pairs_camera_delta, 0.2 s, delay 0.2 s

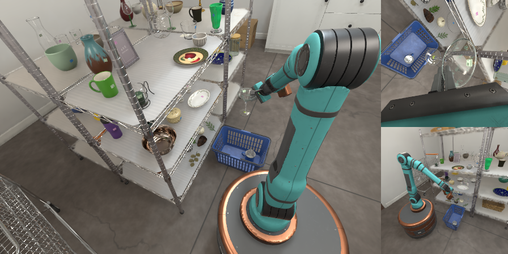R 385 -177 1131, -21 21 95, -49 -87 8, 4. Camera 1450, -11 -68 -73

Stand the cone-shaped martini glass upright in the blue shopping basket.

position x=+25 y=+70 z=+94 rotation rx=+0.1 ry=-1.4 rz=-1.6 grip=-4
